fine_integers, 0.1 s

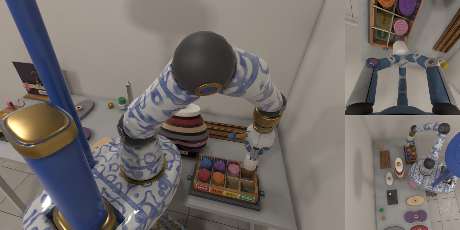R 350 -276 186, 21 5 -98, 96 19 22, 20, tips 0 -16 146, 16 9 146, -16 9 146. Base. Camera -227 -375 740, 62 51 -60, 63 -78 -2
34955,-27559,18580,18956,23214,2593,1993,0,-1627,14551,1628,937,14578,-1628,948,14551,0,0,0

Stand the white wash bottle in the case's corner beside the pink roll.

34823,-27647,18399,18988,23254,2472,530,0,-366,13890,-188,39,13576,239,127,13476,-15,7,0
